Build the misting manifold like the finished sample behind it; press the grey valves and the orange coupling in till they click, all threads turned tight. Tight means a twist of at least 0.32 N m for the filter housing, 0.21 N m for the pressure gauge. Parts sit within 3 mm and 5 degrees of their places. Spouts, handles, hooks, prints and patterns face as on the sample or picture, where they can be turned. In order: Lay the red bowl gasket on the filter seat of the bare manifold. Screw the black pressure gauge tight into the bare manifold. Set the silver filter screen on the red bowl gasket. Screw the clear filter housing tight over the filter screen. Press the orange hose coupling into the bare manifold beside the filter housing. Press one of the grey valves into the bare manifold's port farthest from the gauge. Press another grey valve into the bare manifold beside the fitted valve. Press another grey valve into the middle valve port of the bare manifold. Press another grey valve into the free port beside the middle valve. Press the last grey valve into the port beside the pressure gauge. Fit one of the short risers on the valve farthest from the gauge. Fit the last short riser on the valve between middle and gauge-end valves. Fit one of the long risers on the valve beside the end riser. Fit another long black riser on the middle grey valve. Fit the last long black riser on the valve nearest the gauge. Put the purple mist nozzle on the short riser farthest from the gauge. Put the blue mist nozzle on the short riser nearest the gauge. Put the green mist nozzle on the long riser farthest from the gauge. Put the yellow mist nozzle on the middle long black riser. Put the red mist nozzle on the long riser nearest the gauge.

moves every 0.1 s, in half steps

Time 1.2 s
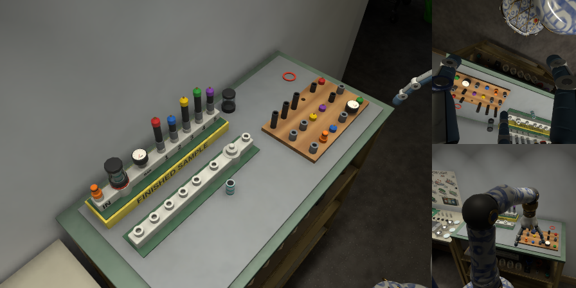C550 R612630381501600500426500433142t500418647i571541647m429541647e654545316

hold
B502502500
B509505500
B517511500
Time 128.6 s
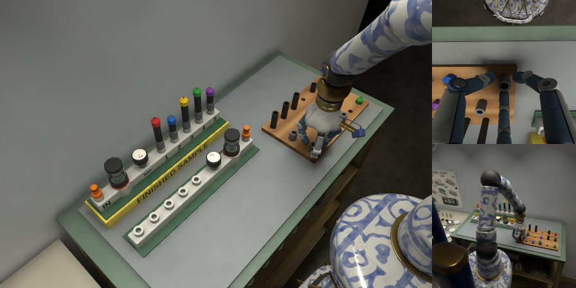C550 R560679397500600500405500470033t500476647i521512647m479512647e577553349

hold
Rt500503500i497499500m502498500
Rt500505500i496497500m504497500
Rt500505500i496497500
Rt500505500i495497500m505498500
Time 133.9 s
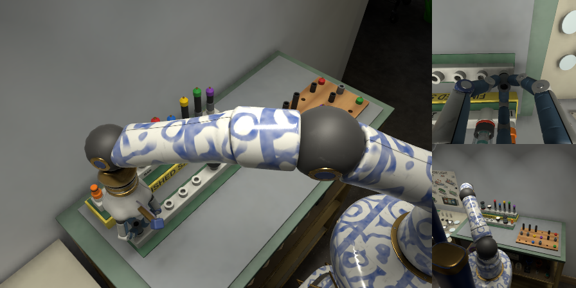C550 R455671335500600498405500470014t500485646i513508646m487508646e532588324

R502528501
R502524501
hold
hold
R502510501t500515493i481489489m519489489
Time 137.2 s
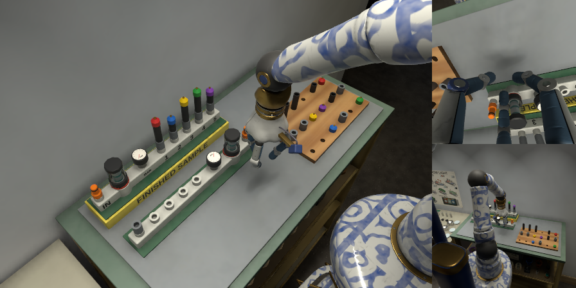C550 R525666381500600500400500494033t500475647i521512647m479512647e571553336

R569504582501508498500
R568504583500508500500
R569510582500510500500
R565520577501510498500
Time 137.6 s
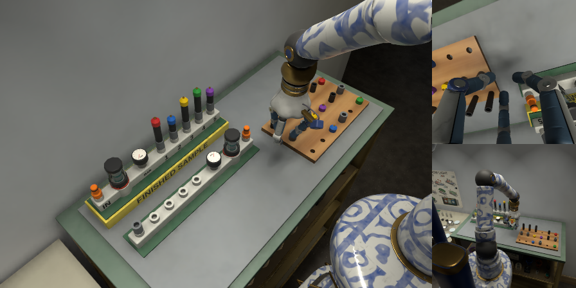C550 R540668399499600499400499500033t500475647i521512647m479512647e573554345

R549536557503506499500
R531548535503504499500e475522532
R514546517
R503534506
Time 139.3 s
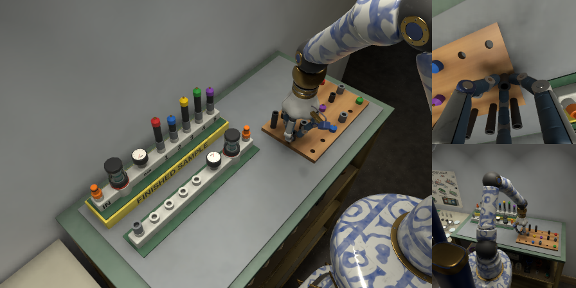C550 R548679408500600500400500504018t500484648i515509647m484509647e567559353

Rt500514493i484491490m514492491
R502498501t500512494i485491492m514492492
R502484501i485492492
R498468499
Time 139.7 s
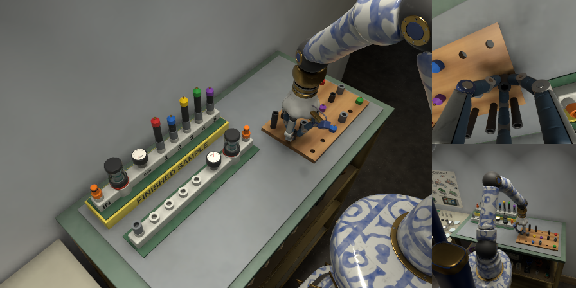C550 R548678408500600500400500504016t500486646i514507646m485509646e568558353

R491450491500498500500
R481438480500494500500
R462442461500492500500t500512494i484492491m515492491
R443456439498490499500t500513493i482491490m517490490
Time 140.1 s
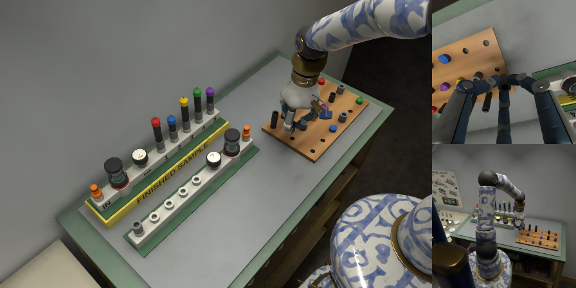C550 R544666403500600501400500500016t500486646i514507646m485509646e573554345

R429472426498488499500t500515492i480490488m519489488
R425486424500488500500t500513493i482491490m517490490
R422494425500488500500t500511495i484492492m515492492
R419496428497488501500t500510495i485493492m514492492e477506471
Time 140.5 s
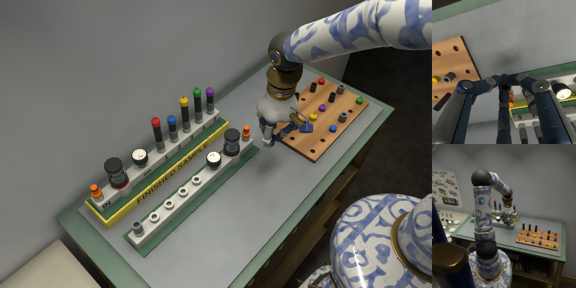C550 R530662389500600501400500493015t500486646i514507646m485509646e573552338

R415496430497486501500
R414494432499486502500t500511494i483493491m515491491
R414494437499488502500
R412494440499488502500t500513494i482491490m518490490
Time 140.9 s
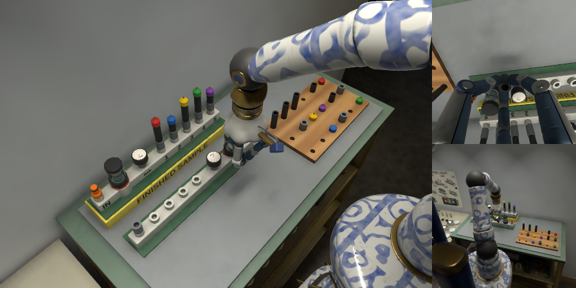C550 R509661372500600500402500482016t500486646i514508646m485509646e566555333

R409496441500488500500t500511495i484492491m516492491
R408494443500488500500t500512494i482491490m518491490
R409494445499488502500t500514493i480490488m520489488
R410496448499488502500t500515492i479489487e449536481
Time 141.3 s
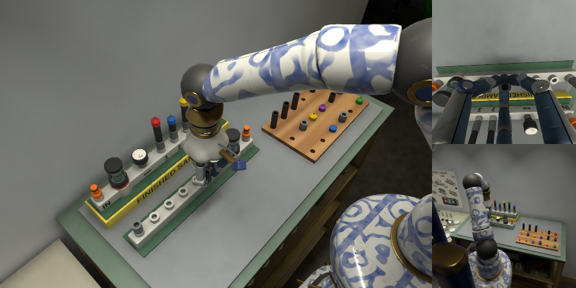C550 R489660360501600500404501473015t500486646i514508646m485509646e556561330

R406496446499488502500m521489487e445542479
R408498447499488502500
R413508450499488502500
R423520457501490503500
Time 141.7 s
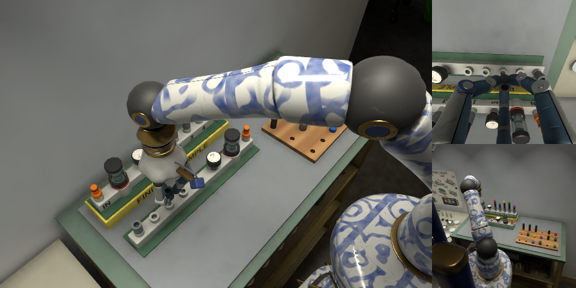C550 R472659349501600500406501465015t500487646i514508646m485509646e543572326

R447530471501494503500
R475534486499496502500
R493522496t500512495i481492490m518490490
Rt500509496i484494492m515492492
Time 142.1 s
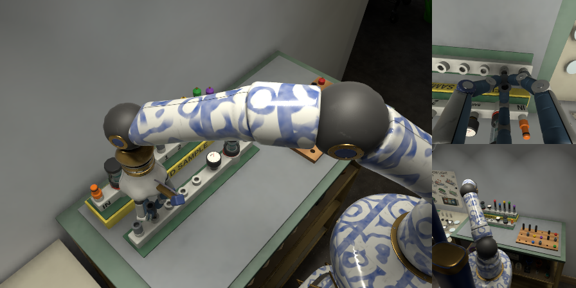C550 R462666344501600500408501461015t500487646i514508646m485509646e537579326

hold
Rt500510495
Rt500512494i482492490m518491490
R502502501t500513493i480491489m519490489
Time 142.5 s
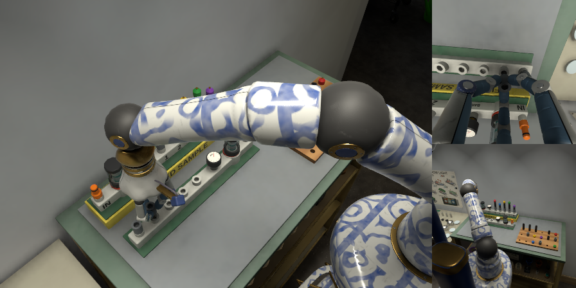C550 R462666344500600500408500461016t500486646i513508646m485509646e537579326

R504506500i480491488
R504506500t500513493m520490488
R503506499
R500508500
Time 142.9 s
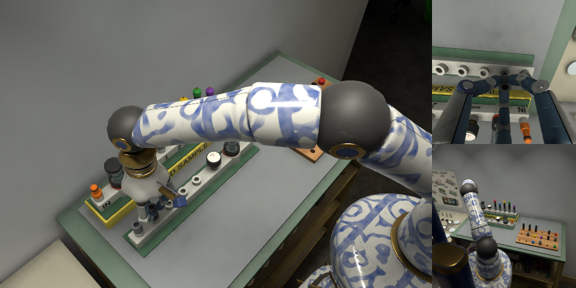C550 R463668344500600500408500461015t500487646i513508646m485509646e538579326

R500512500
R500514500
R502516501
R502522501t500514493i478490487m521489487
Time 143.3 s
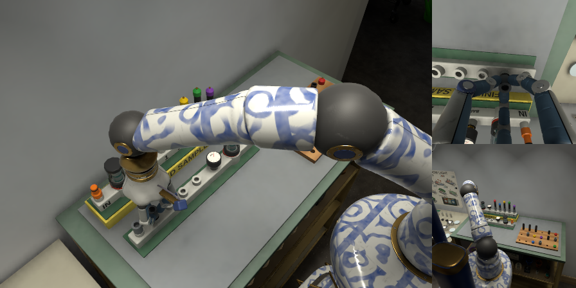C550 R463670344500600500408500461015t500487646i513508646m485509646e537580326

R500528500t500516492i476489485m524488485
R500528500t500518490i474488483m526486483
R500524500t500520488i475485482m525485483
Rm525485484
Ri475486483
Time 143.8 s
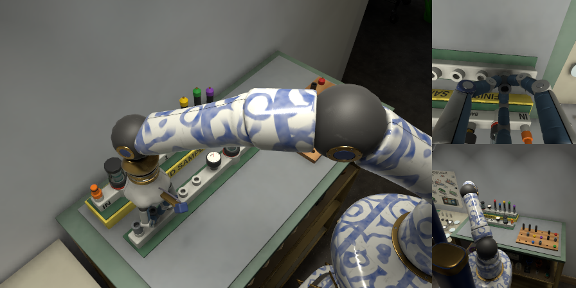C550 R463672344499600500408499461014t500487645i513507645m485508645e536580326

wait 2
R501512503t500510495i487493493m514492493
R502500501t500499500i499500500m501500500
R500498500i501500500m499500500
R500498500t500499500i501500500m499500500
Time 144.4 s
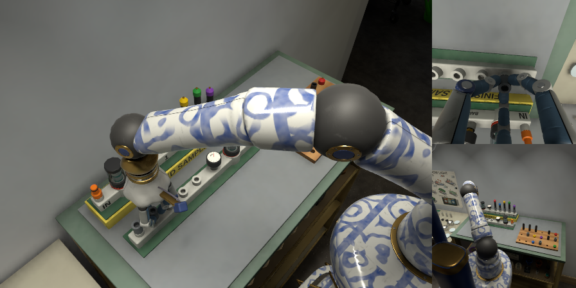C550 R463672344500600500408500461017t500486646i514508646m484509646e537580326

Rt500499500m499500500
Rt500498500i501501500m498501500
Rt500491500i506503500m494503500
Ri507504500m494504500
Ri505503500m496503500
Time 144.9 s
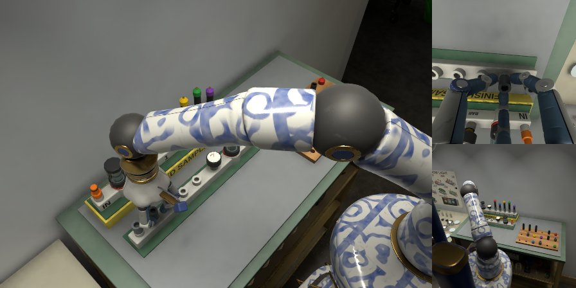C550 R463671344500600500408500461030t500478646i519510646m478512646e537580326

Ri502502501m500501501
R502496501
R502478501
R509462505
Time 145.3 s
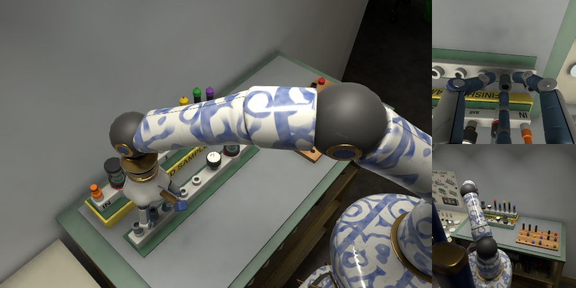C550 R463670344500600500408500461034t500476646i521512647m478513647e537579326

R541464516500504500500
R575476530500508500500e552442497
R593488538500510500500
R598498538500512500500
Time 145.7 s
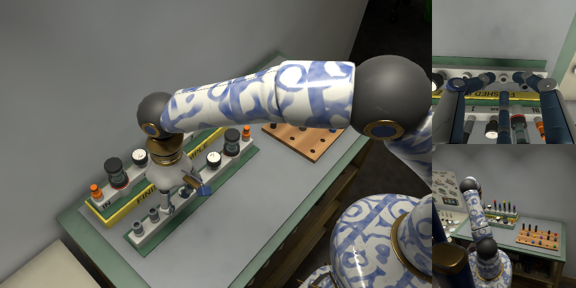C550 R476664349499600500406499466034t500476646i521512647m478513647e547568326

R600502542501512498500
R601502544501512498500
R598504550499512497500
R594504554499510497500
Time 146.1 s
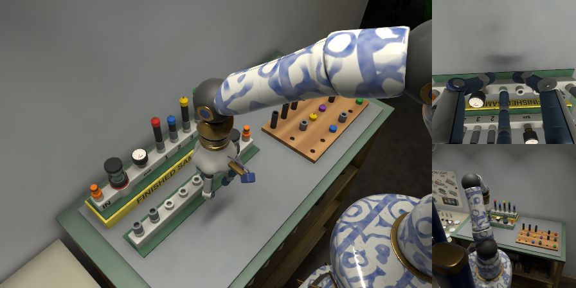C550 R495665357499600500404499473034t500476646i521512647m478513647e560558329

R591504559501510498500
R589502563501512498500
R584502567501512498500e530486516
R583504573501512498500
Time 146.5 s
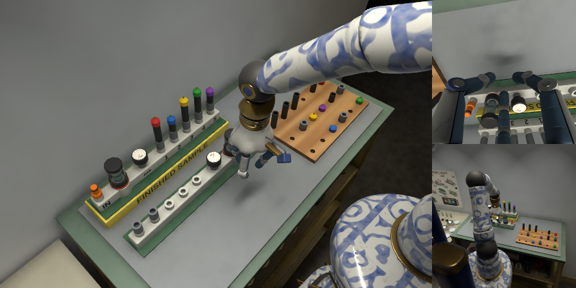C550 R517665373499600500402499482034t500476646i521512647m478513647e569553333

R578504577501512498500
R574502582501512498500
R572504581501510498500
R571504583501510498500
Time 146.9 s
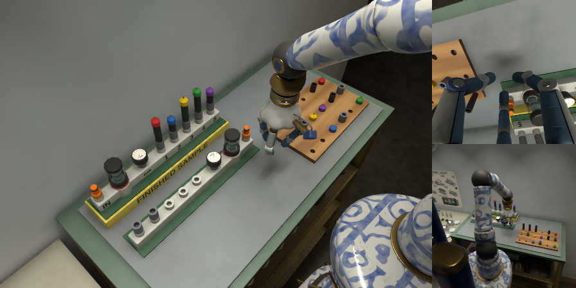C550 R534666390500600500400500491034t500476646i521512647m478513647e573553340

R570504584500512500500
R569504582500512500500
R569510582501510498500e491514541
R565520577501510498500e487520545
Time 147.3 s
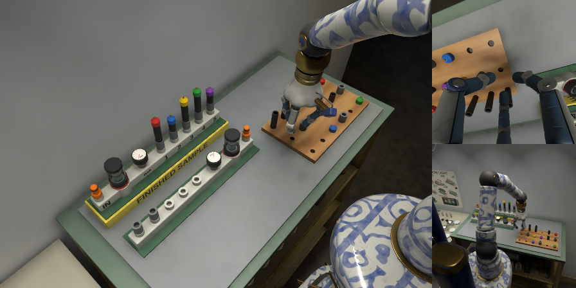C550 R547667406500600499400500498034t500476646i521512647m478513647e573555349

R550536559501508498500e486524547
R532548538503506499500e484526541
R514546517e485520528
R504534505e488514518
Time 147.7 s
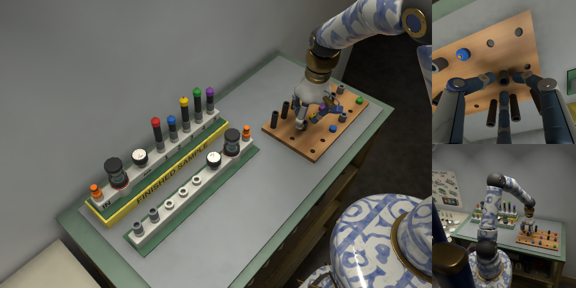C550 R556676417500600500400500504034t500476646i521512647m478513647e570560358

R502518501e493508508
hold
R499500497
hold
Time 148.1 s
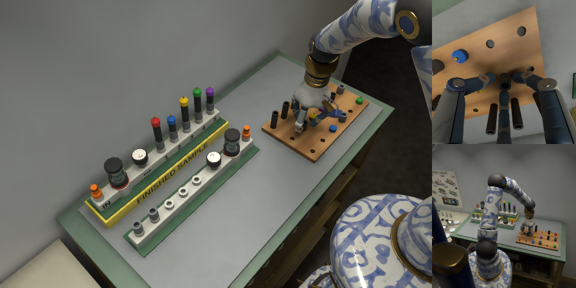C550 R556679417500600500400500504034t500476646i521512647m478513647e569561359

hold
hold
Rt500504501i495497500m505497500
hold
Rt500504501i495497500m505497500
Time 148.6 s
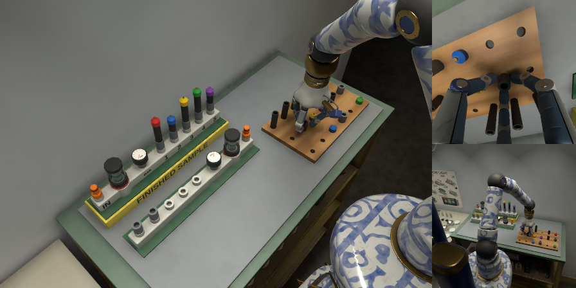C550 R556679417500600500400500504026t500479647i518510647m482511647e569561359

Rt500506500i495497500m505497500
Rt500506500i495497500m505497500
Rt500506500i495497500m505497500
Rt500503498i496498498m504497498
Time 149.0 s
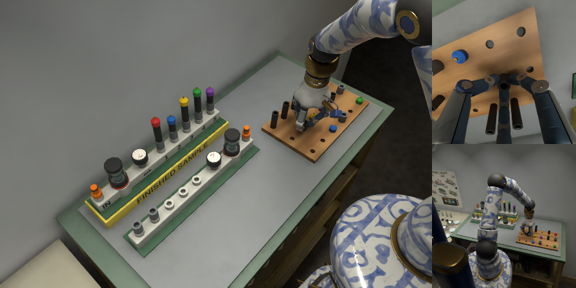C550 R556679417500600500400500504018t500483648i515508648m485509648e569561359

Rt500509495i488493493m512493493
Rt500515492i481489488m519489488
Rt500517491i480488486m521489486
R500492500i480488487m520489487
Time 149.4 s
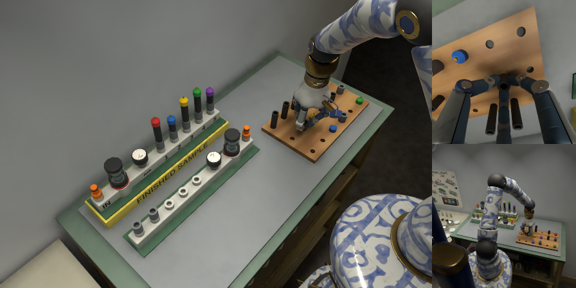C550 R556679417500600500400500504015t500484646i513508646m486508646e569561359

R500478500
R495462493
R484450480500496500500
R463452459500492500500
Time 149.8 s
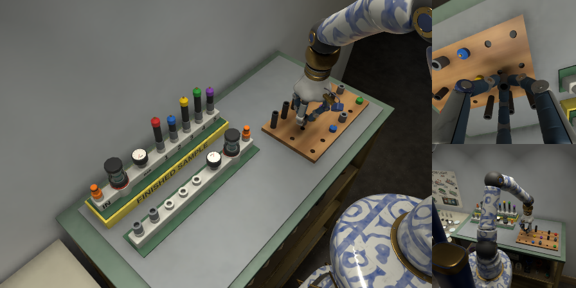C550 R554670414500600501400500502015t500484646i513508646m486508646e572557354

R443466437498490499500
R434480425498490499500
R430488420499488502500
R428492419499488502500
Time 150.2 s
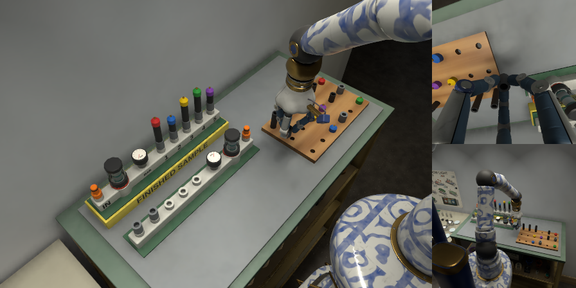C550 R540666398500600501400500493015t500484646i513508646m486508646e574553344

R428494419498488499500
R430496420498488499500e487498465
R427494421499488502500e484500466
R425494424499488502500
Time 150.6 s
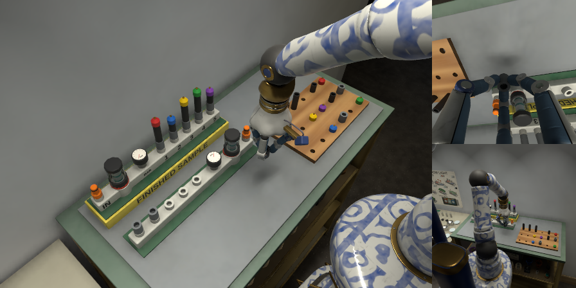C550 R524665380500600501401500484015t500484646i513508646m486508646e571553336

R423494428499488502500
R417494431499488502500
R414494437500488500500
R412494445498488499500
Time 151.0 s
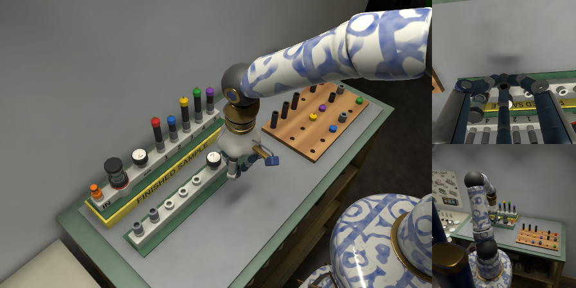C550 R506664366501600501403501475015t500484646i513508646m486508646e565555331

R409494450497488501500
R402494458499486502500e447534484
R401494464501486503500e441542486
R401498468499488502500
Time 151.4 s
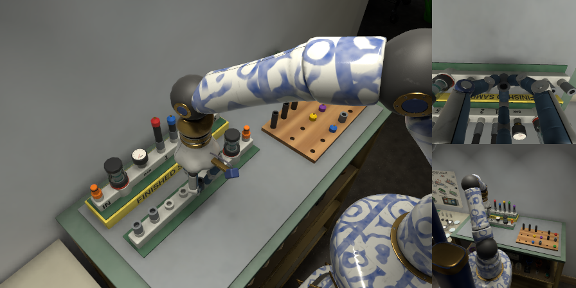C550 R485663357501600500406501466015t500484646i513508646m486508646e553563328

R405502473499490502500
R423510478499492502500
R450518486
R476518494501498503500
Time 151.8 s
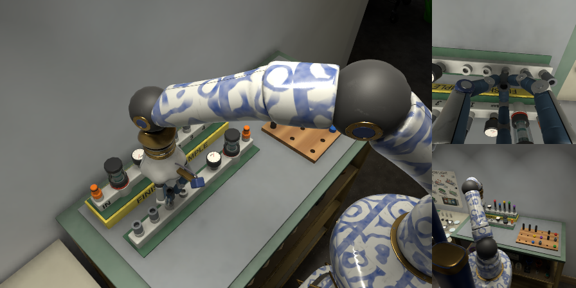C550 R470665352501600500408501462015t500484646i513508646m486508646e542573328

R492510498
R498502499
hold
hold
R502504501t500519489i477485483m525487483
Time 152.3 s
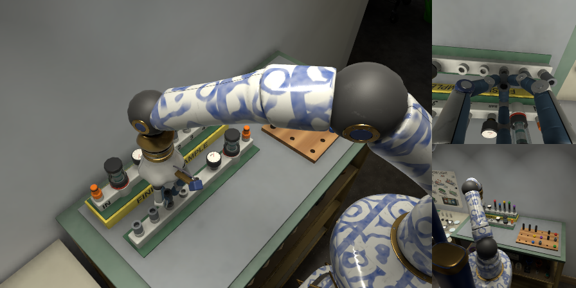C550 R470666352500600500408500461015t500484646i513508646m486508646e542574328

R500510500t500520488i476485482m526487482
R500512500
R500512500t500520489i475485482
R500514500
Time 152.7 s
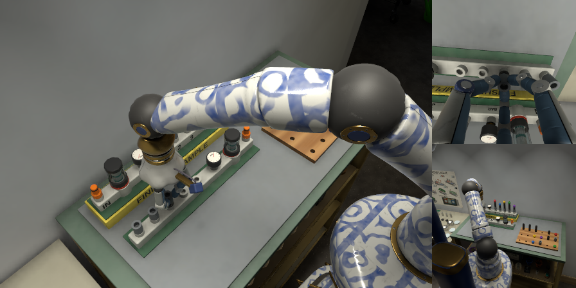C550 R470668352500600500408500461014t500485646i513508646m487508646e541575328

R500516500
R500522500
R502528501
R500526500
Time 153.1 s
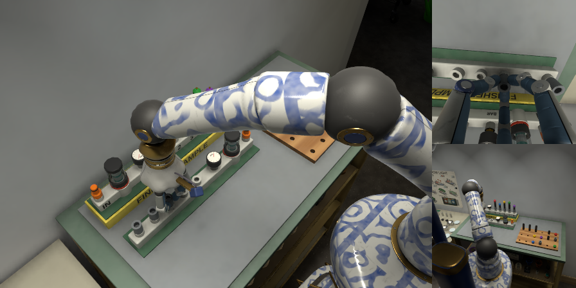C550 R470672352500600500408500461014t500485646i513507646m487508646e540576328

R500524500m524485483
hold
R500524500
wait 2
R500510500t500510495i486492493m513492493
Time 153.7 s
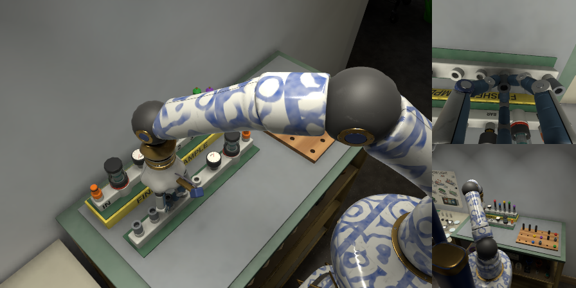C550 R470672352499600501408500461014t500485646i513507645m487508645e540576329

R500500500t500500501i499500500m501500500
R500498500t500499500i501500500m499500500
R502496501t500499500i501500500m499501500
Rt500499499i501500499m499501499
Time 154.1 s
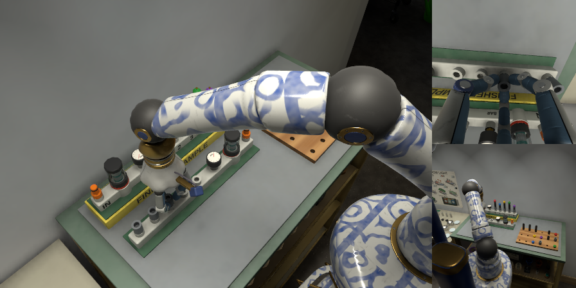C550 R470671352500600500408500461019t500483646i515509646m485509646e540576329

Rt500498499i502501499m499501499
Rt500493500i506503500m495503500
Ri506504500
Ri504503501m495502501
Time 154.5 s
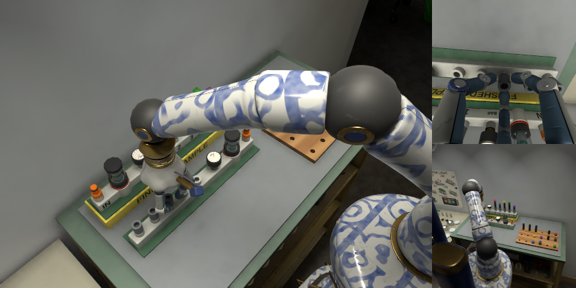C550 R470671352500600500408500461031t500476646i520512646m481512646e540575329

R500496500
R500480500
R505462503
R529454514
